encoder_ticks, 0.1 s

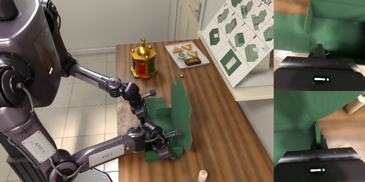R joints 13 11 -34 75 -2 -57 37, 554 -101 882, 46 1 -89, 1 -100 -1, 9. L joints -1 14 -33 96 5 -69 32, 467 101 912, 38 1 -93, 3 -100 0, 0. Torso joints 933. Base. Camera 382 -661 1796, 4 74 -67, 100 -8 -4
2191,2175,1663,2907,2020,1401,2470,9,2038,2207,1675,3138,2109,1260,2410,0,933,0,0,2048

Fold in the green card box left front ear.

2191,2177,1647,2887,2038,1427,2471,0,2040,2205,1678,3134,2106,1261,2409,0,933,0,0,2048
